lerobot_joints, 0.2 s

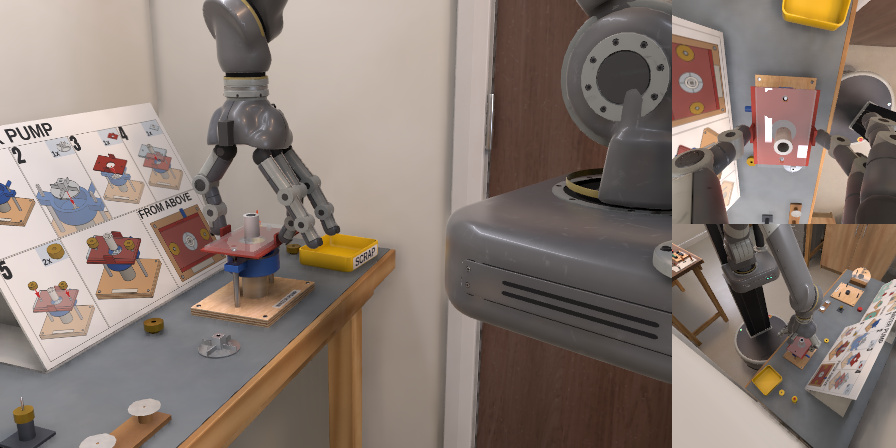R joints -2 28 4 110 -15 49 152, 565 46 936, 0 0 -100, -92 -39 0, 84, tips 0 -56 176, 30 107 170, 0 52 178, -30 107 171. Torso joints 770. Base. Camera -167 600 1192, 69 -67 -27, -70 -71 -1
{"j1.pos": -1.6, "j2.pos": 27.8, "j3.pos": 4.2, "j4.pos": 110.5, "j5.pos": -15.2, "j6.pos": 48.6, "j7.pos": 151.5, "grip.pos": 55, "thumb_x.pos": 0.0, "thumb_y.pos": -56.1, "thumb_z.pos": 175.7, "index_x.pos": 30.3, "index_y.pos": 106.8, "index_z.pos": 169.8, "middle_x.pos": 0.0, "middle_y.pos": 51.6, "middle_z.pos": 178.0, "ring_x.pos": -30.3, "ring_y.pos": 106.9, "ring_z.pos": 170.6, "t1.pos": 769.7, "forward.pos": 0.0, "left.pos": 0.0, "turn_left.pos": 0.0}

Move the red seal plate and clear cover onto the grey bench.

{"j1.pos": -1.7, "j2.pos": 26.5, "j3.pos": 4.1, "j4.pos": 110.1, "j5.pos": -15.5, "j6.pos": 50.7, "j7.pos": 150.7, "grip.pos": 46, "thumb_x.pos": 0.0, "thumb_y.pos": -43.8, "thumb_z.pos": 175.0, "index_x.pos": 30.3, "index_y.pos": 98.8, "index_z.pos": 174.3, "middle_x.pos": 0.0, "middle_y.pos": 30.6, "middle_z.pos": 175.8, "ring_x.pos": -30.3, "ring_y.pos": 102.4, "ring_z.pos": 173.1, "t1.pos": 769.7, "forward.pos": 0.0, "left.pos": 0.0, "turn_left.pos": 0.0}
